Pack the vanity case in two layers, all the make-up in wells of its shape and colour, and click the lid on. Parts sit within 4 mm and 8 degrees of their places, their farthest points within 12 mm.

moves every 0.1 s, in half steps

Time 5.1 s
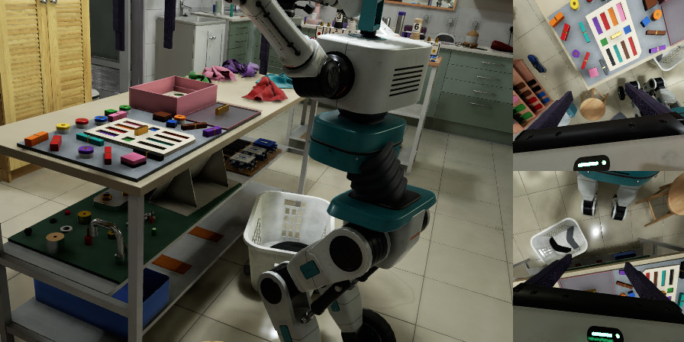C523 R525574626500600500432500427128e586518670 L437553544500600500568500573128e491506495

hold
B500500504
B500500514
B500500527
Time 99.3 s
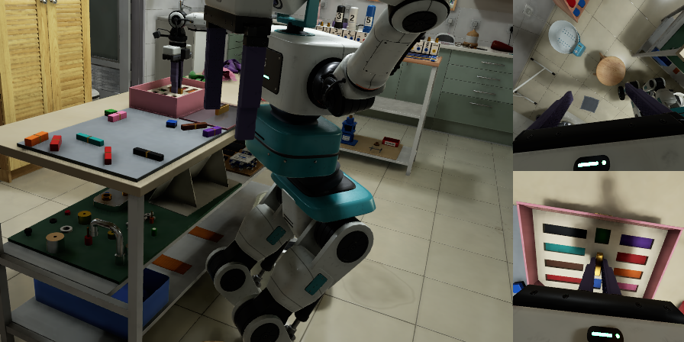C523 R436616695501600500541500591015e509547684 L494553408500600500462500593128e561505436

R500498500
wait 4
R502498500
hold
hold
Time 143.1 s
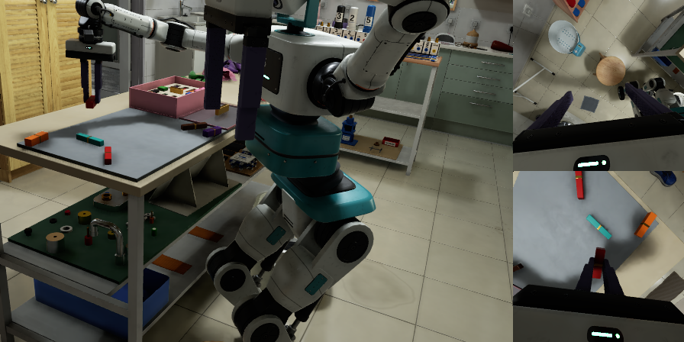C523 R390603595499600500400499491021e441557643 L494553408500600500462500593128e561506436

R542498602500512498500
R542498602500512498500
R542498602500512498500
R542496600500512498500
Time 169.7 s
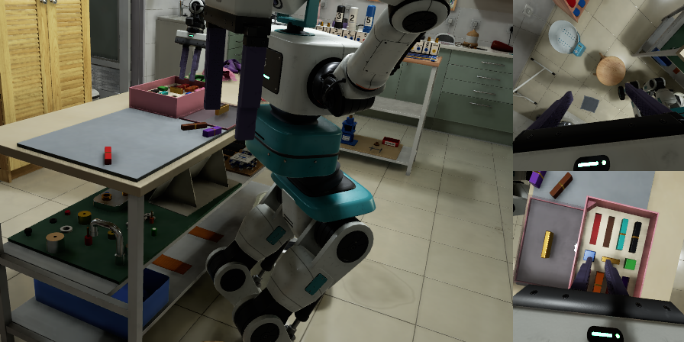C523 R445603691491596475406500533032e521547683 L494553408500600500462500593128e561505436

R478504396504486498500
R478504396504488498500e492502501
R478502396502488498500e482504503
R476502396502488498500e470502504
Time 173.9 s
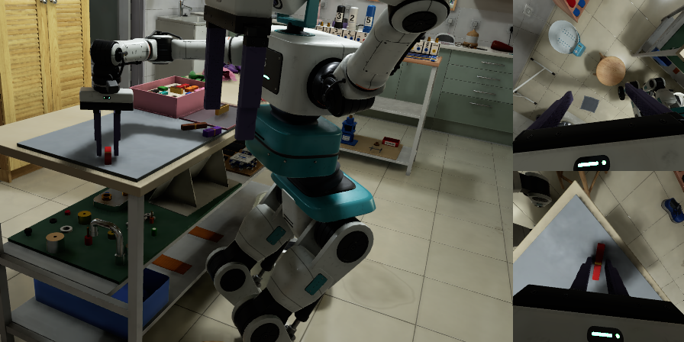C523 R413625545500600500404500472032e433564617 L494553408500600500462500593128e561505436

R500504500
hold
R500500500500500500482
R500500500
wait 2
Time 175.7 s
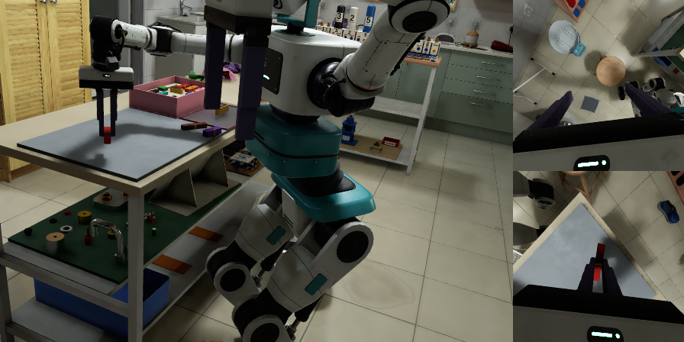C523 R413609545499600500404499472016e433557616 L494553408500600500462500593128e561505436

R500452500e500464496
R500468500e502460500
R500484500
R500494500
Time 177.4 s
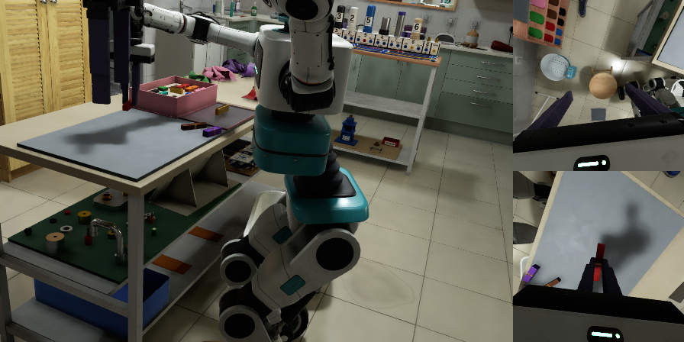C523 R418602593500600500400500508016e462550652 L445552436500600500498500600128e517505438

B500500454
B500500467
R500500498 L502500496 B500500482
hold
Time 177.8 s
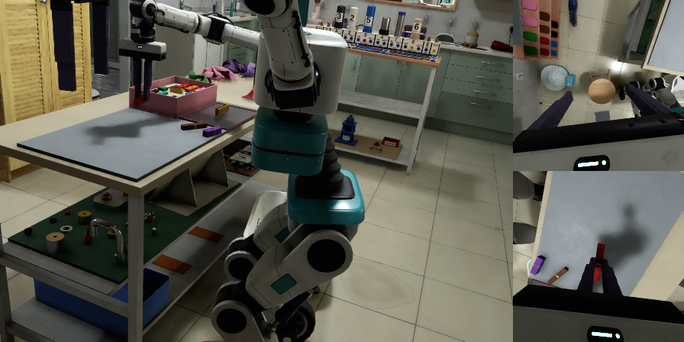C523 R423602606500600500402500518016e473550660 L432552447500600500509500600128e504505442

hold
R500500498
L500500500
hold
hold
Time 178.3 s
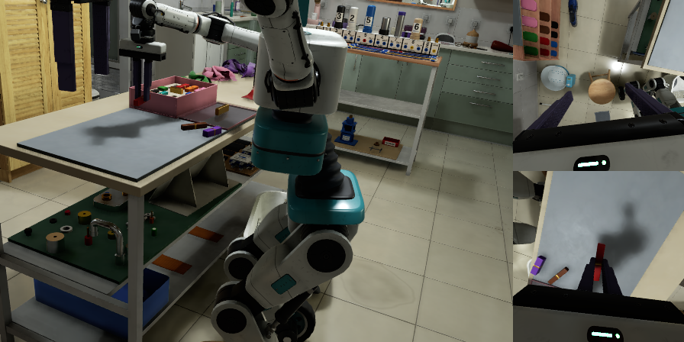C523 R423602605500600500402500518016e472550660 L433552447500600500508500600128e505506441

R506500521500502500500
R514500545500504500500
R520498572500508500500
R527498588500510498500
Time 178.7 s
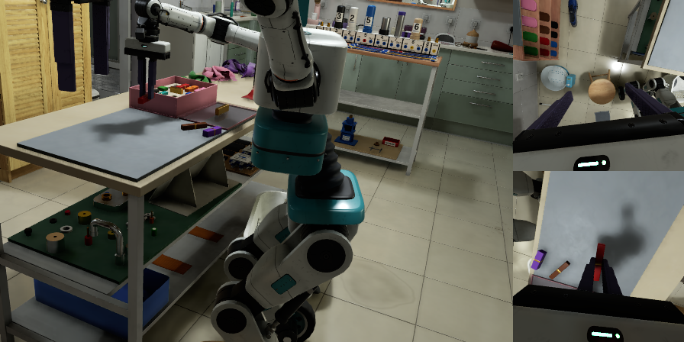C523 R425601615499600500402499521016e477551666 L433553447500600500509500600128e505506441

R530498599500510498500
R530498601500510500500
R530498603500510500500
R530498603500510498500
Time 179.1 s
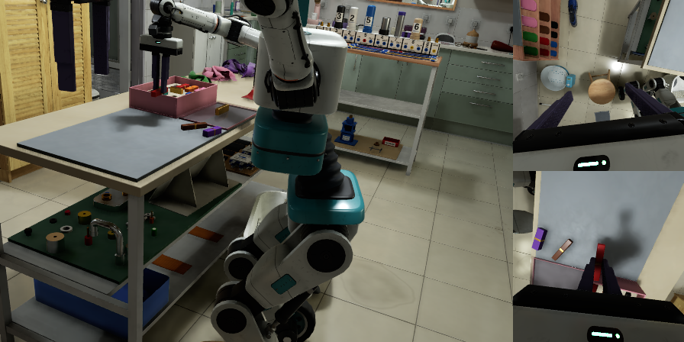C523 R432601637499600500404499529016e491552680 L433552447500600500509500600128e505506441

R530498603500510498500
R530500601502512500500
R529502593502510500500
R526504580502508500500
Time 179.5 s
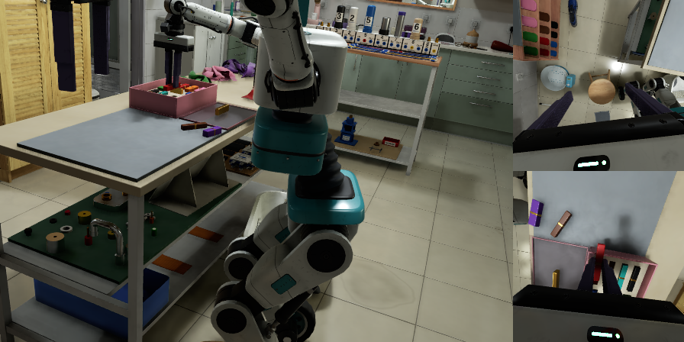C523 R438601658500600500407500536016e505553687 L433552447500600500509500600128e505506441

R519514564502506500500
R512524547500506500500
R508534531
R505538516
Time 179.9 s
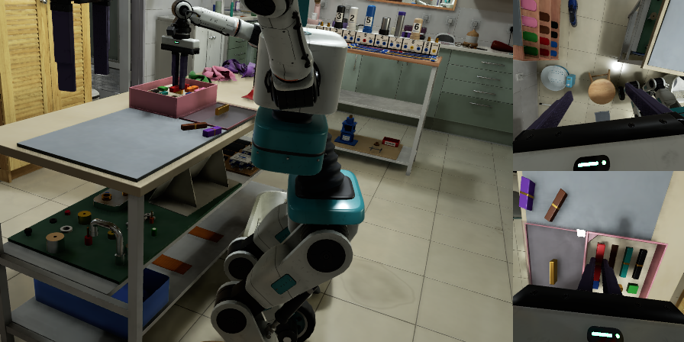C523 R442606669500600500408500540016e512555690 L433553447500600500509500600128e505506441

R502532506502500500500
R500522502
R500512500
R500506500
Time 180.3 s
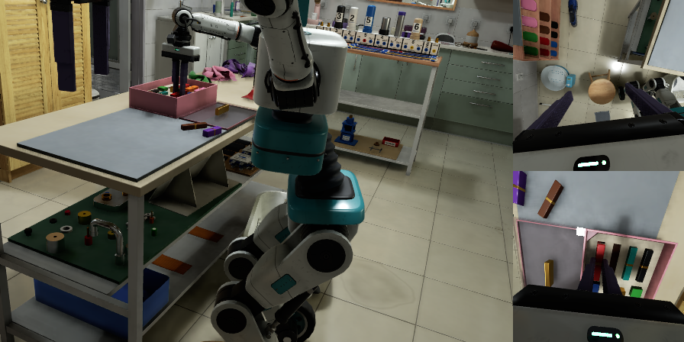C523 R442611670500600501408499540016e513556691 L433553447500600500509500600128e505506441

hold
hold
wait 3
R498500500
hold
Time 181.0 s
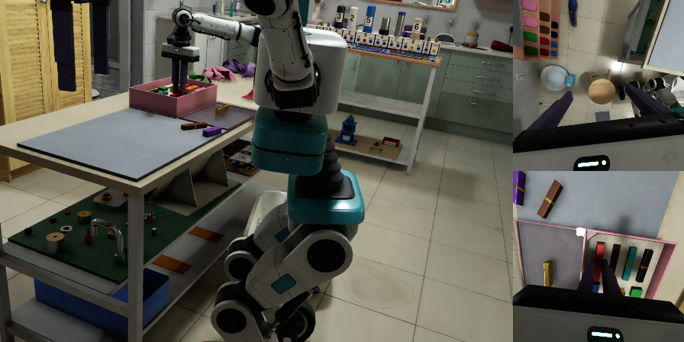C523 R442611670499600500408499540016e513556691 L433552447500600500509500600128e505506441

hold
hold
R500506500
R500514500
R500518500
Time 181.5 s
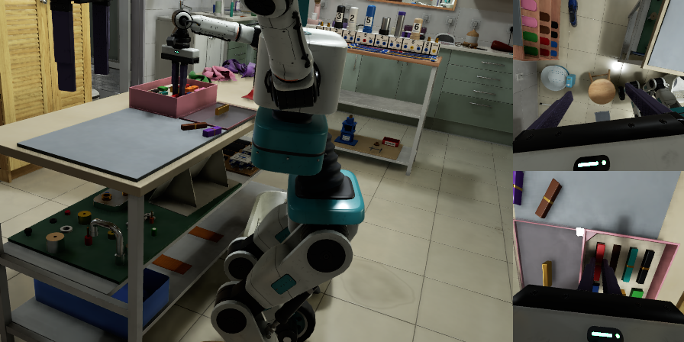C523 R441613670500600500408499540016e513557691 L433553447500600500509500600128e505506441

R500516500
R500512500
R500510500500500500510
R500506500500500500507
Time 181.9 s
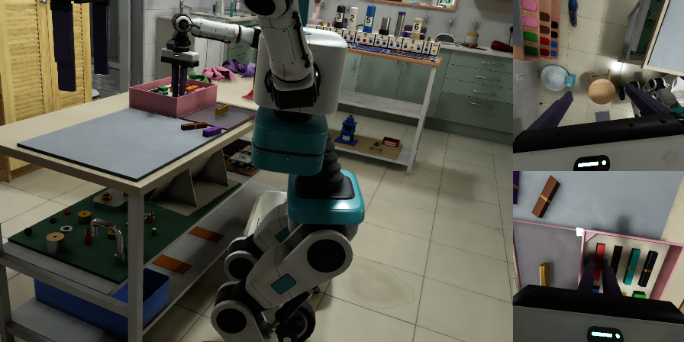C523 R441616670500600500408499540016e513557691 L433552447500600500509500600128e505506441

hold
hold
hold
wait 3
R500478500e496488500
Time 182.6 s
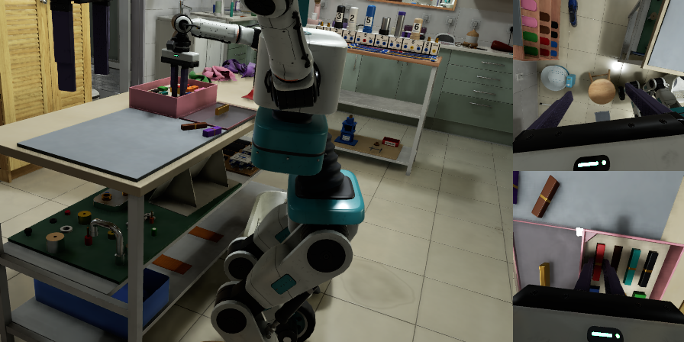C523 R441616670500600500408499540023e513558691 L433553447500600500509500600128e505506441

R500456498e494484500
R505446486500504500500e494484498
R512448473498510498508
R522462456500516498500
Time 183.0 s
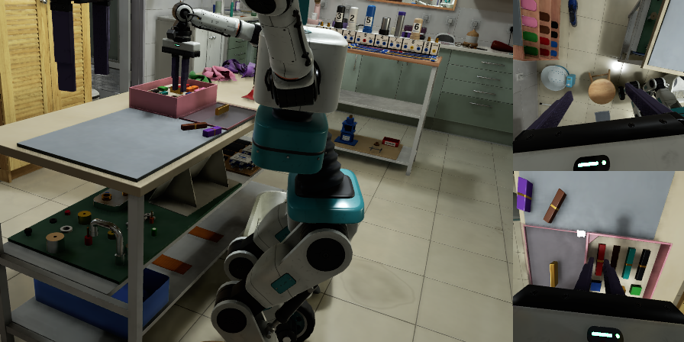C523 R443606667500600500410500543023e512554690 L433553447500600500509500600128e505505441

R531482436500522500500
R537496419500528500500
R541502409498530500500
R544506405498532500500
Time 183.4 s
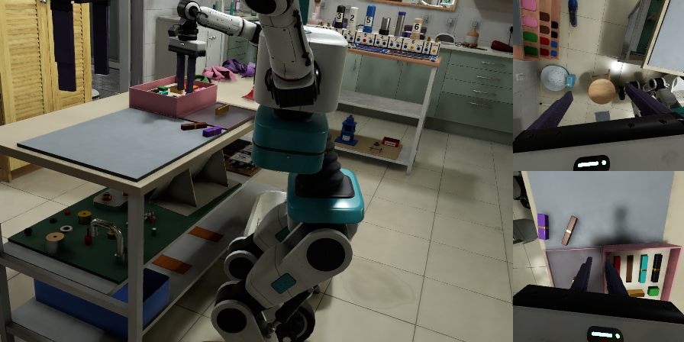C523 R450603651499600500420499560031e512554690 L433553447500600500509500600128e505505441

R543508409498532498500
R539514419498528498500e477494490 Le500500502
R531522432500524500500
R524532448500518500500
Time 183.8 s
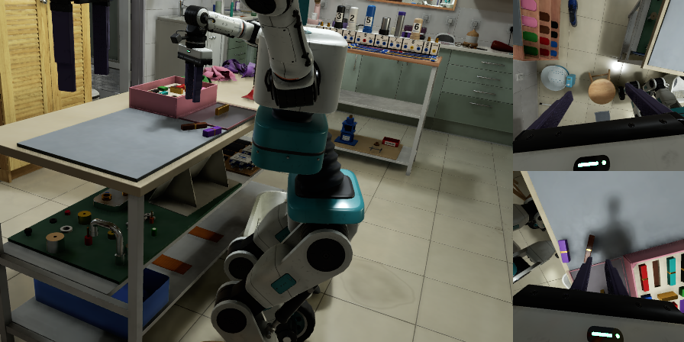C523 R459607633499600501435499576031e507553688 L433553447500600500509500600128e505505441

R517542461498514498500
R510546477
R505544488498504500500
R502534496
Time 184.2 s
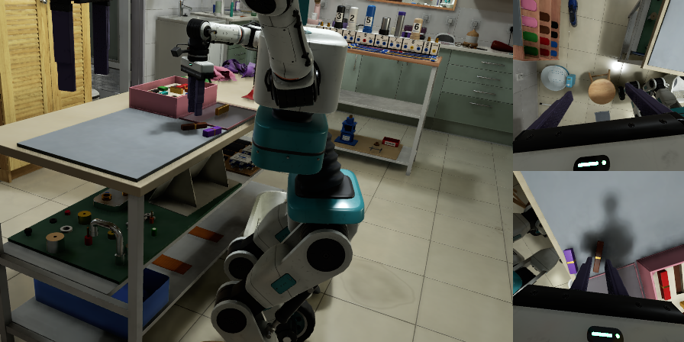C523 R461616627500600500440500580031e505557688 L433552447500600500509500600128e505505441

R502522500
R500512500
R500506500
hold
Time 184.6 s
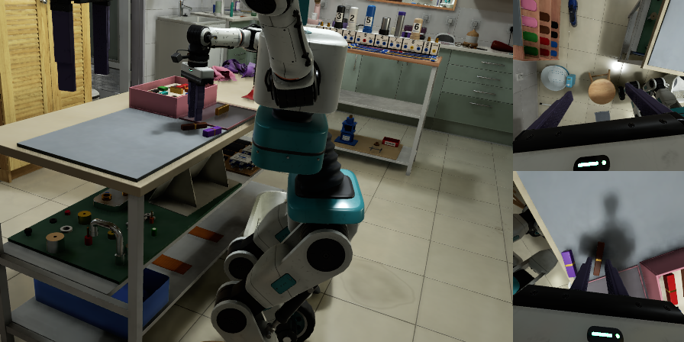C523 R462619627500600500440500580031e506558688 L433553447500600500509500600128e505505441

hold
hold
R498516500
R498530500
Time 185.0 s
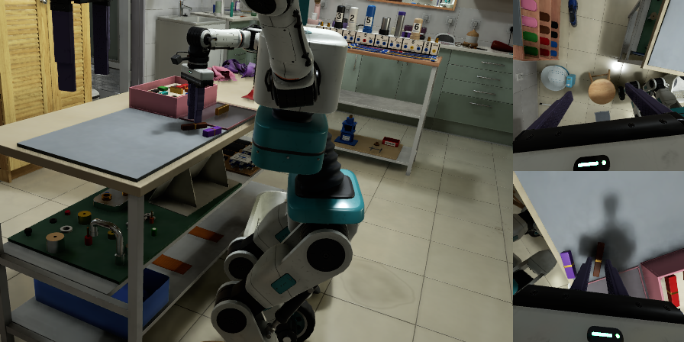C523 R461622627500600500440500580031e506558688 L433553447500600500509500600128e505505441

R500530500
R500520500
R502510500
hold
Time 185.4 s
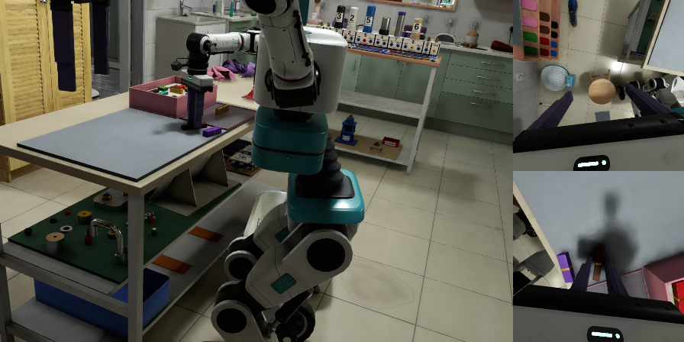C523 R462626627500600500440500580031e506560688 L433553447500600500509500600128e505505441

hold
R500500500500500500482
hold
hold
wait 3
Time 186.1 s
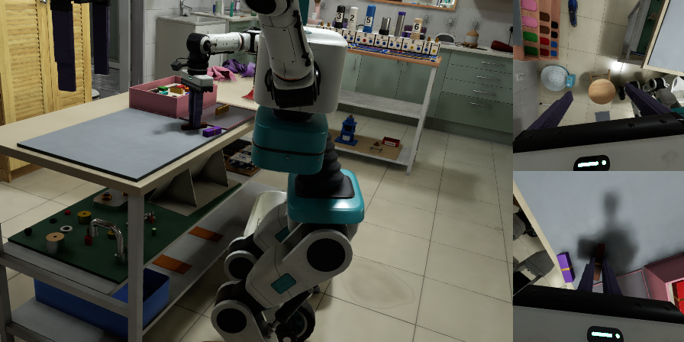C523 R462626627500600500440500580017e506560688 L433553447500600500509500600128e505505441

hold
R500500500500498500496
hold
hold
R498478500
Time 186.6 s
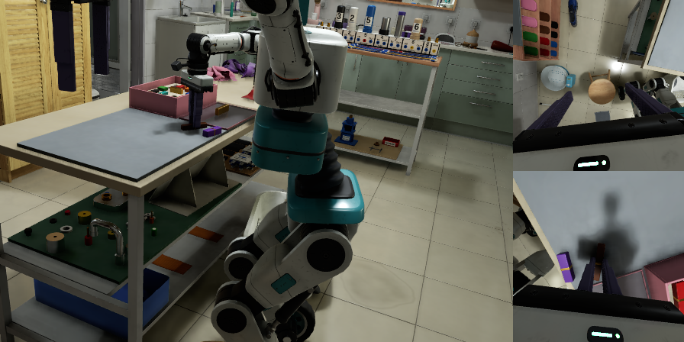C523 R462626627500600500440500580016e506560688 L433553447500600500509500600128e505505441

R498454502
R496432506
R491418515500496500500
R484424529500490500500
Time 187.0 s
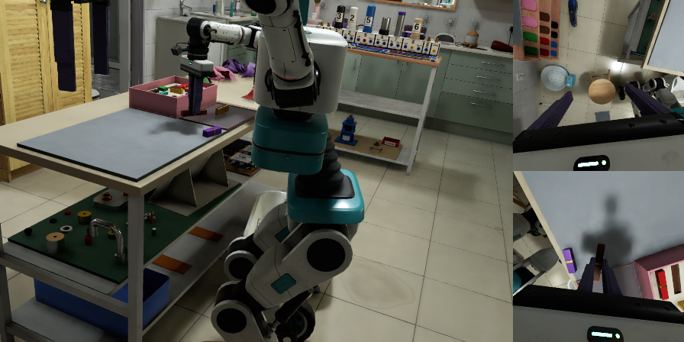C523 R460612629500600500439500579016e506556688 L433553447500600500509500600128e505505441

R474440544500486500500
R463460561502482500500e514486505
R452478572502478500500e512492505
R447490582502476500500e508498503
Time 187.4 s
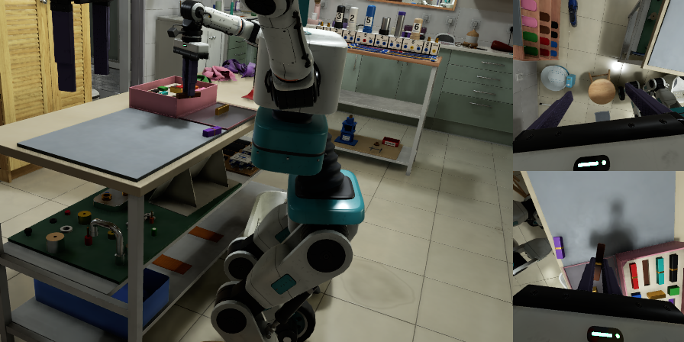C523 R453602641500600500428500570016e508553689 L433553447500600500508500600128e505505442

R445494588502474500500e506498502
R445496590502472500500
R447496588502472502500
R451500580502474502500
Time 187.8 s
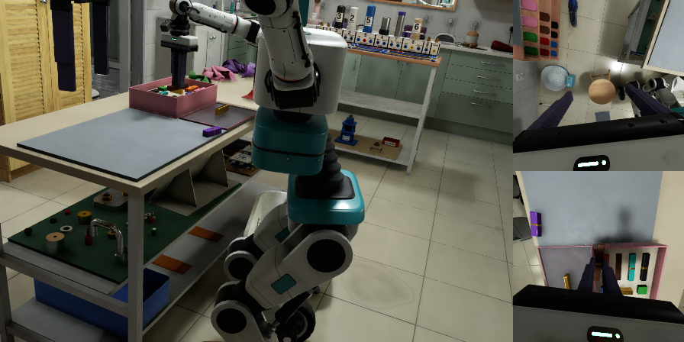C523 R441601660501600499416501554016e508553689 L433552447500600500509500600128e505505442

R456506569502478502500
R466516553502484500500
R475526540502488500500
R484534525502492502500
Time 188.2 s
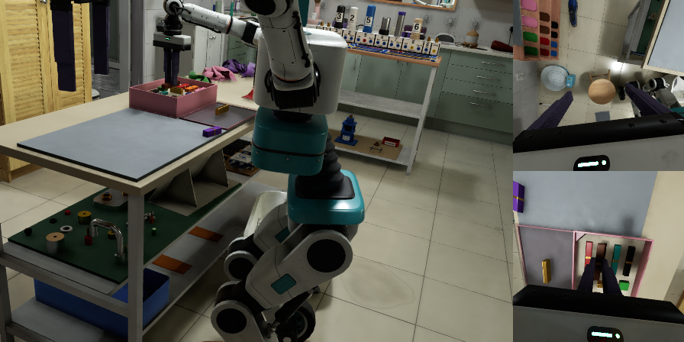C523 R434604673501600500409501542016e505553687 L433553447500600500509500600128e505505442

R491538511
R496532506500498500500
R498522502
R500512500
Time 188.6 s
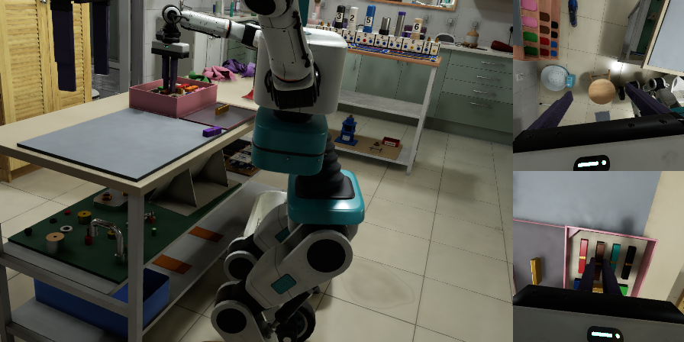C523 R432611674500600500408500540016e505556688 L433553447500600500509500600128e505505442

R500506500
hold
hold
hold
R500506498
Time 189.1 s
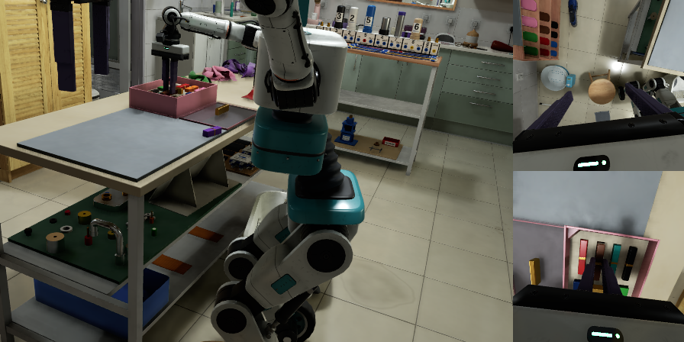C523 R432611674500600500409500540016e505556688 L433553447500600500509500600128e505505442

R500512498
R500516500
R500516500
R500514500
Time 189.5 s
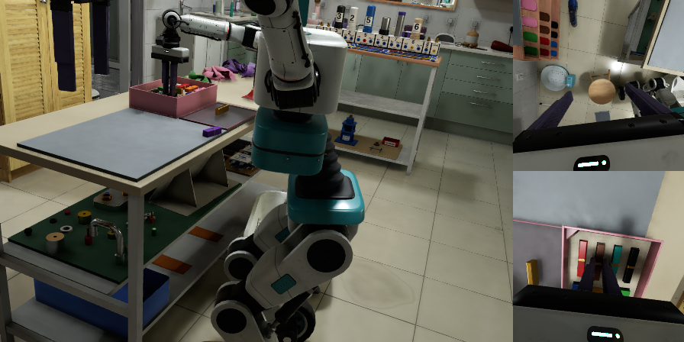C523 R432615674500600500409500540016e505557688 L433553447500600500509500600128e505505442

R500510500500500500510
R500504500500500500507
hold
hold
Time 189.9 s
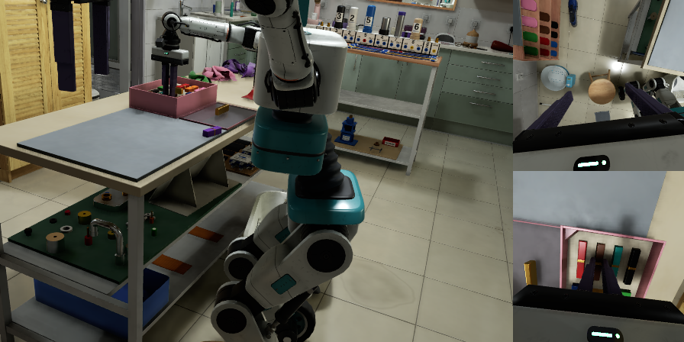C523 R432616674500600500409500540016e505557688 L433552447500600500509500600128e505505442

hold
hold
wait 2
R502480500
R502458498
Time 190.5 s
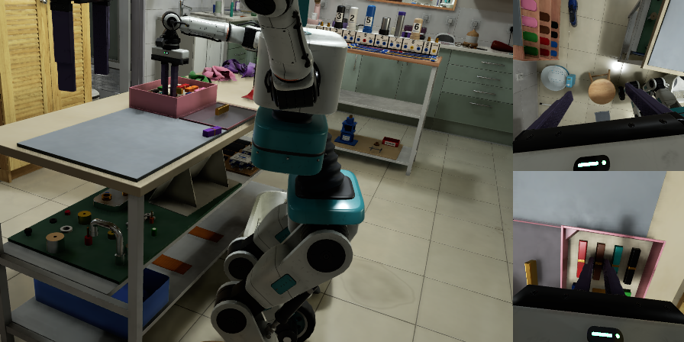C523 R432614674500600500409500540023e505557688 L433553447500600500509500600128e505505442

R509446489
R518448475502502500512
R531464458502506498500
R545482443502506498500
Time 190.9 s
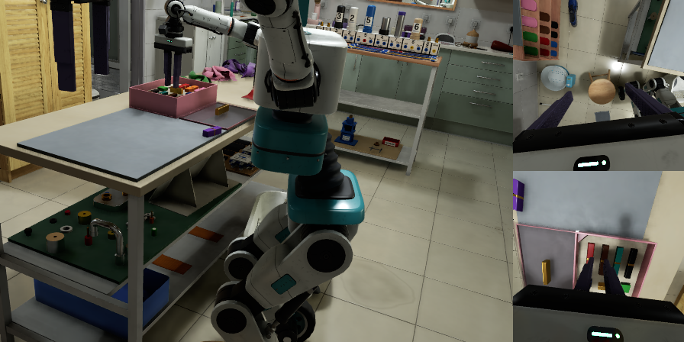C523 R436604669500600501409500542023e507554688 L433553447500600500509500600128e505505442

R556496430504506498500
R562502421504508498500
R563504415502510496500e508494503
R563504415502510496500
